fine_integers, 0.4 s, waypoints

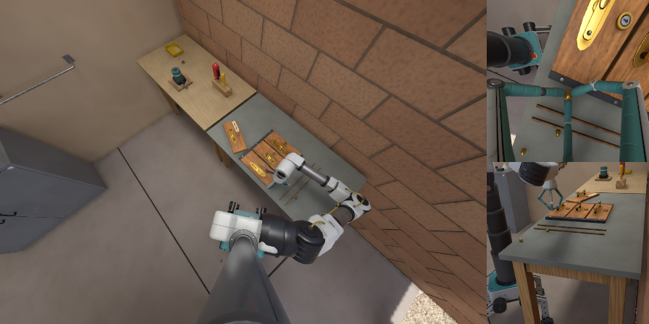R 335 -149 42, -1 0 -100, 76 -65 0, 12, tips 0 -12 167, 10 6 167, -11 7 167. Base. Camera 32 2 1125, 35 8 -93, 21 -98 -1
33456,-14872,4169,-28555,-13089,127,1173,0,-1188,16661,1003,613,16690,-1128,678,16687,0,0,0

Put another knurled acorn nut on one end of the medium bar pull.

40604,-3289,5444,-19223,-24822,126,0,0,-634,16390,298,176,16317,-420,250,16289,12,-3,0
